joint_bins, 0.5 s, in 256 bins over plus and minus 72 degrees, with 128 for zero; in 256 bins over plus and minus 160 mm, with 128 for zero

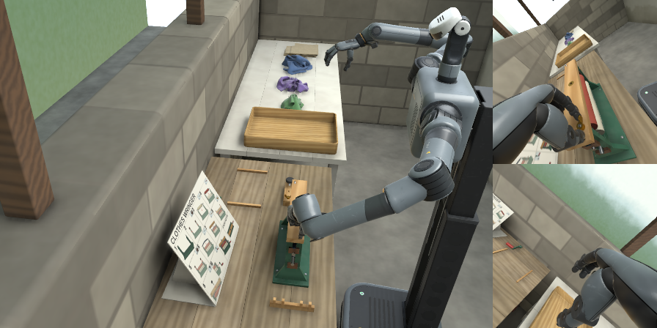R joints 98 145 -97 127 118 -41 -20, 426 -499 508, 27 6 -96, 94 21 28, 74, tips 17 1 124, 28 92 125, 6 92 125, -17 91 121. L joints 22 90 -56 84 -35 55 77, 460 390 241, 0 -6 -100, -30 95 -6, 7, tips 17 -30 124, 25 -62 125, 6 -44 75, -13 -40 67. Torso joints 826. Base. Camera 396 1559 1225, 18 -83 -53, -97 -22 2

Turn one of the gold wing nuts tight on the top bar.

128 128 128 128 128 128 128 195 128 128 128 128 128 128 128 128 128 128 128 128 114 141 132 147 143 96 144 70 132 139 129 129 117 128 128 128 128 128 128 128 128 128 128 128
